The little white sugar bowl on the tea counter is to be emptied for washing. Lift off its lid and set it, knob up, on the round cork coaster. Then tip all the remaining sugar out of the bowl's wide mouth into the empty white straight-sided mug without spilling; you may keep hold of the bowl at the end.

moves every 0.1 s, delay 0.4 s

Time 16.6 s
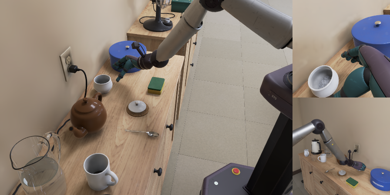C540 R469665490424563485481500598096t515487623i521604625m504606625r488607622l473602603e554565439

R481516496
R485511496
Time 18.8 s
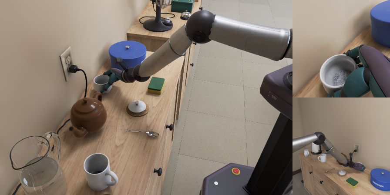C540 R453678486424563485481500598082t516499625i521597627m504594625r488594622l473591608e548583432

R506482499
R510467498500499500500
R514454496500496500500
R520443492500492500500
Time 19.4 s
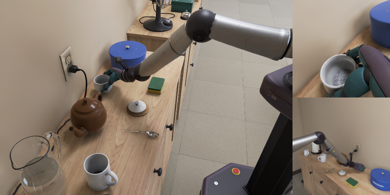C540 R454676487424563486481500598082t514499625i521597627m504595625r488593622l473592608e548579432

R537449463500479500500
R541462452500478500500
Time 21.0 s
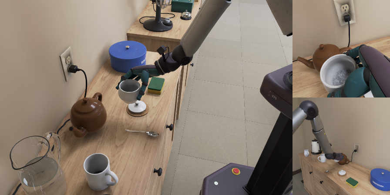C540 R489647427456565438418500558082t515500625i521598627m504595625r488593622l473592608e574537443

R475495444523493491500
R473494445521496492500
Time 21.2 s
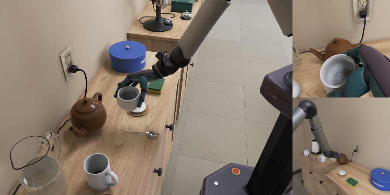C540 R487647418465571439413500550082t516500625i521598627m504595625r488593622l473592608e572535437

R474494448519498493500
R478494457514500495500
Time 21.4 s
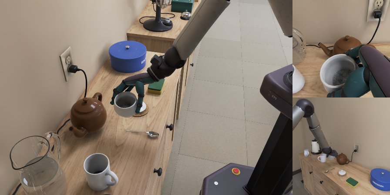C540 R485647410473579445410499543082t516500625i521598627m504595625r488593622l473593608e570533428

R484495467
R490496480
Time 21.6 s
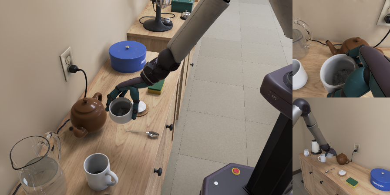C540 R481647402479586454408499540082t516500625i521598627m504595625r488593622l473593608e568532416

R495497490502500500500
Ri499491502m500489500
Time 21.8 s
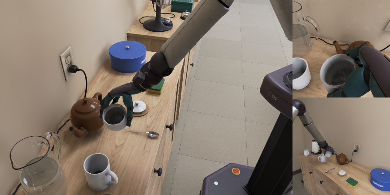C540 R477647394483591463408498539082t516500625i521598627m504595625r488593622l473593608e567532404

hold
R501499501
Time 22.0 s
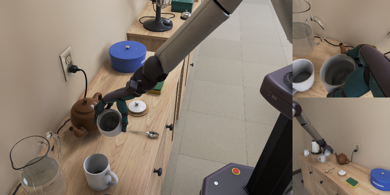C540 R474646389484593467408498539082t516500625i521598627m504595625r488593622l473593608e567533398

hold
hold
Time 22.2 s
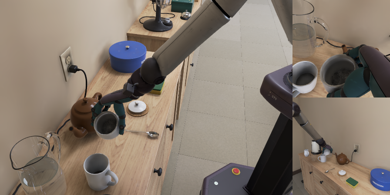C540 R473646387484593468408498539082t516500625i521598627m504595625r488593622l473593608e567533397

hold
R501499501
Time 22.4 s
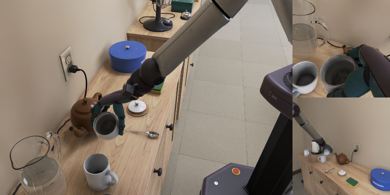C540 R473646387484593468408498539082t516499625i521599626m504594626r488593622l473593608e567533397

hold
R501500501t501530499
R501499501
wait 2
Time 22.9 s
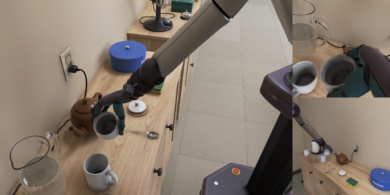C540 R473646388484593468408498539082t516499625i521599626m504594626r488593622l473593608e567533397

hold
R500499500502499499500
R498499499505497498500
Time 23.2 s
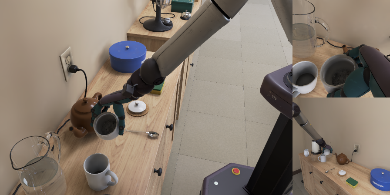C540 R473646388484593468408498539082t516499625i521599626m504594626r488593622l473593608e567534397

R495499496510495497500
R493499494514493496500
R492499491519492495500
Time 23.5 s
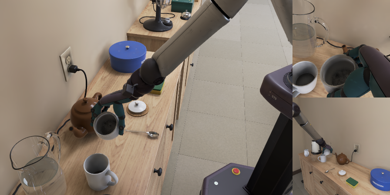C540 R473646388484594468408498539082t516499625i521599626m504594626r488593622l473593608e567534397

R491499489522491494500
R491500487523490494500t500530499i500490502
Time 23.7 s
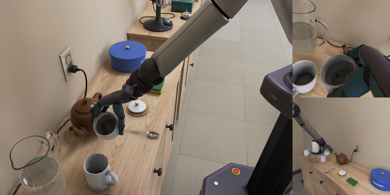C540 R473646388486595472407498536082t516499625i521599626m504594626r488593622l473593608e567534396

R491502485524489495500e496517470
R491503484524489496500
